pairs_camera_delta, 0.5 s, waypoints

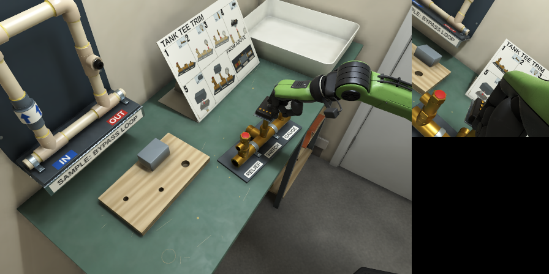R 194 -61 830, -16 55 82, -83 -53 19, 0, tips 21 44 80, 17 47 124, 6 44 74, -10 40 66. Base. Camera 773, -1 -64 -77

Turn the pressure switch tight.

position x=-49 y=-27 z=+25 rotation rx=+0.0 ry=+1.0 rz=+1.1 thumb thumb_x=+1 thumb_y=+1 thumb_z=+0 index index_x=-1 index_y=+1 index_z=+1 middle middle_x=+0 middle_y=+0 middle_z=+0 ring ring_x=+0 ring_y=+0 ring_z=+0 | base forward=+0 left=+0 turn_left=+0.0
